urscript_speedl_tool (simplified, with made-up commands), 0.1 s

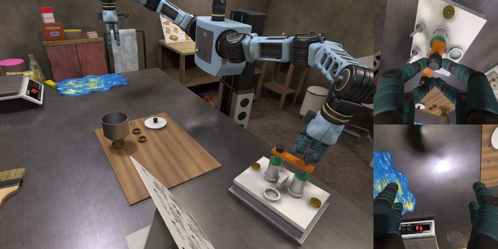R -353 245 1156, 0 100 0, 34 0 -94, 112, tips 19 -66 131, 19 66 131, -19 66 131, -19 -66 131. L 322 369 466, -12 97 21, -49 13 -86, 14, tips 18 13 129, 19 -17 131, -19 -5 130, -19 4 130. Base. Camera 578, 2 53 85, 100 -4 0

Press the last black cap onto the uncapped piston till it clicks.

right: speedl(in_tool([0.000, 0.000, 0.000, 0.00, 0.00, 0.00]), a=5)
right: rq_move(0)
right: set_thumb([0.000, 0.000, 0.000])
right: set_index([0.000, 0.000, 0.000])
right: set_middle([0.000, 0.000, 0.000])
right: set_ring([0.000, 0.000, 0.000])
left: speedl(in_tool([0.008, 0.002, 0.023, 0.00, 0.00, 0.00]), a=5)
left: rq_move(255)
left: set_thumb([0.000, 0.000, 0.000])
left: set_index([0.000, 0.000, -0.010])
left: set_middle([0.000, 0.000, 0.000])
left: set_ring([0.000, 0.000, 0.000])
set_base([0.000, 0.000, 0.00])
